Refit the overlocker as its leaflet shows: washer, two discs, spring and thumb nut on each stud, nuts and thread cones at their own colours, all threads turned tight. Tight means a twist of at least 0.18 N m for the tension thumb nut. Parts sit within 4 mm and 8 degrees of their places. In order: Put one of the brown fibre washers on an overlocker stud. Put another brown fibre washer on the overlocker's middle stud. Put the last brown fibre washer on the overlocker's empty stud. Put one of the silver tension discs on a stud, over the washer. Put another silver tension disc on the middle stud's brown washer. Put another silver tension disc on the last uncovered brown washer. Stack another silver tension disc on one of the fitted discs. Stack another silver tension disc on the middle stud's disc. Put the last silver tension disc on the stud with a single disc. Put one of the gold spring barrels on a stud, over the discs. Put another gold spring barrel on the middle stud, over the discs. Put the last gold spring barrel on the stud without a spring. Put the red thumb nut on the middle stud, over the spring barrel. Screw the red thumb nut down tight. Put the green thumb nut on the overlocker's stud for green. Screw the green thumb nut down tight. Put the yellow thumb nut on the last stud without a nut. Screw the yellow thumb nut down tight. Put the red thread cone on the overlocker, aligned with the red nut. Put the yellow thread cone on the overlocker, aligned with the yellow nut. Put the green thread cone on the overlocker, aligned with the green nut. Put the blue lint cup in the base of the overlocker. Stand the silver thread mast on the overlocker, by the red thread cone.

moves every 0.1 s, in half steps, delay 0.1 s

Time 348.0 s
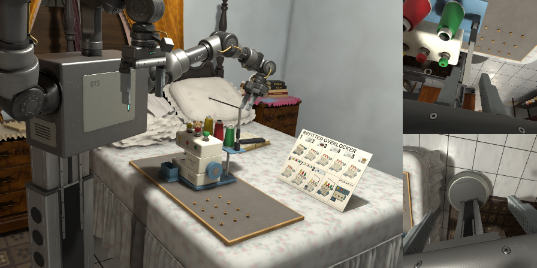C518 R468558488500600500445500416110e400475465 L557608697460587472556500417030e520533669

L448428445517500475500e489360393
L433448428518500474500
L431460421517498475500
L438468431515500479500
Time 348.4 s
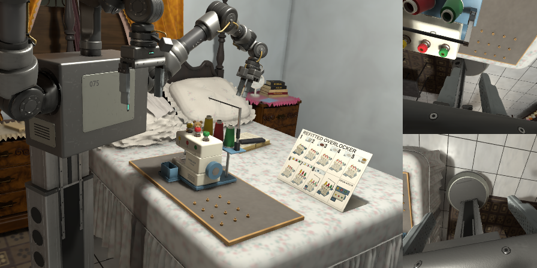C518 R467558487500600500445500416110e400475466 L547592685478596484556500417030e516499642

L450476446511500484500
L467486467506500487500
L482494488
hold
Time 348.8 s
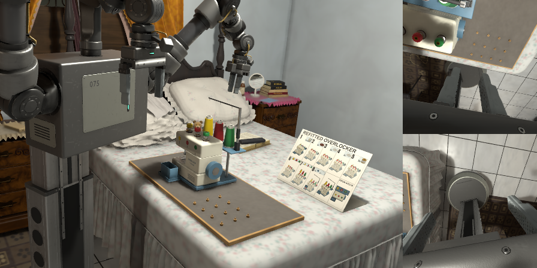C518 R467558487500600500445500416110e400475465 L539587674489599492557499418030e514492627

hold
hold
hold
hold
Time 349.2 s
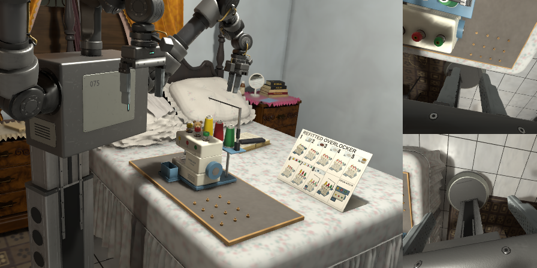C518 R468558488500600500445500416110e400475465 L539587675489599491557499418030e514492627

hold
L496502502
hold
hold
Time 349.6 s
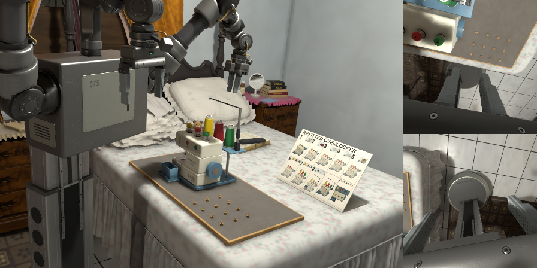C518 R467558488500600500445500416110e400475465 L539587675489599491557499418030e514492627

hold
hold
hold
hold
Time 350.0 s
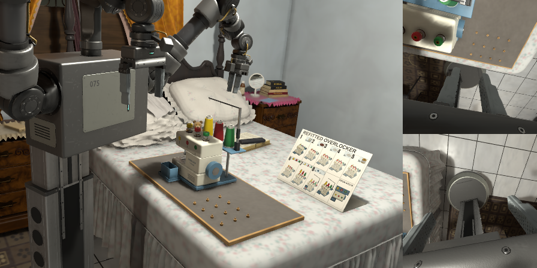C518 R468558487500600500445500416110e400475465 L539587675489599491557499418030e514492627

hold
hold
hold
hold
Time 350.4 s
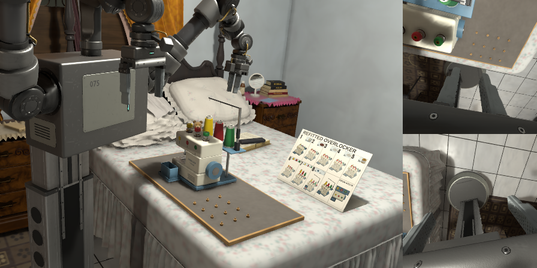C518 R468558488500600500445500416110e400475465 L539587675489599491557499418030e514492627

hold
hold
hold
hold
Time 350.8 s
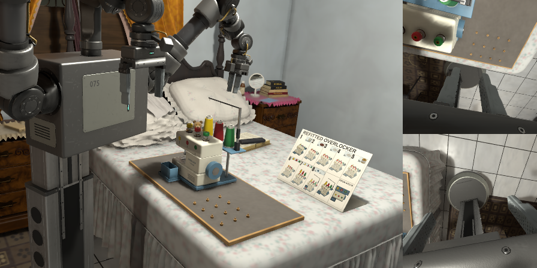C518 R468558488500600500445500416110e400475465 L539587675489599491557499418030e514492627

done
